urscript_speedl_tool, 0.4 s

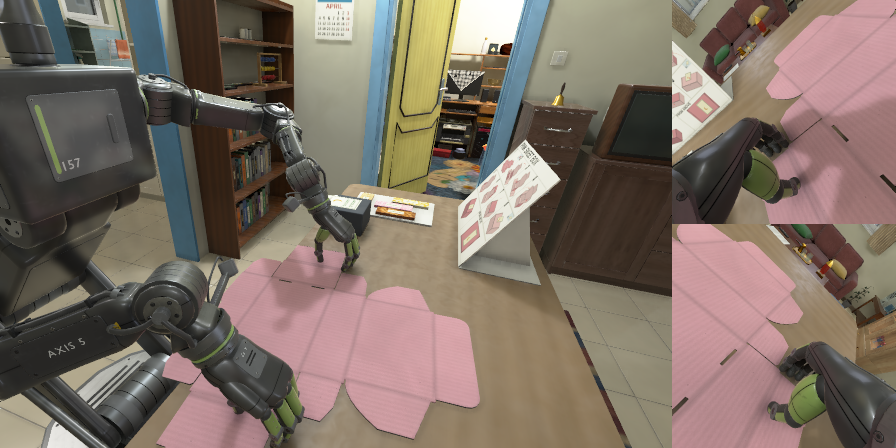R -83 452 295, -9 100 2, 98 9 -15, 47, tips 15 16 124, 21 78 126, 4 78 125, -12 79 122, -28 80 109. L 14 452 685, -8 100 3, -94 -9 32, 48, tips 15 -16 124, 21 -79 126, 4 -78 126, -12 -78 122, -28 -80 109. Base. Camera 1240, 2 45 89, 100 -5 0

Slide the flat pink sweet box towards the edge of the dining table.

speedl(in_tool([0.012, -0.143, 0.015, 0.00, 0.01, 0.17]), a=5) # right
rq_move(131) # right
set_thumb([0.000, 0.000, 0.000]) # right
set_index([0.000, 0.000, 0.000]) # right
set_middle([0.000, 0.000, 0.000]) # right
set_ring([0.000, 0.000, 0.000]) # right
set_little([0.000, 0.000, 0.000]) # right
speedl(in_tool([0.004, 0.076, 0.009, 0.00, -0.01, 0.17]), a=5) # left
rq_move(132) # left
set_thumb([0.000, 0.000, 0.000]) # left
set_index([0.000, 0.003, 0.000]) # left
set_middle([0.000, 0.002, -0.001]) # left
set_ring([0.000, 0.000, 0.000]) # left
set_little([0.000, 0.000, 0.000]) # left
set_base([0.000, 0.000, 0.000])
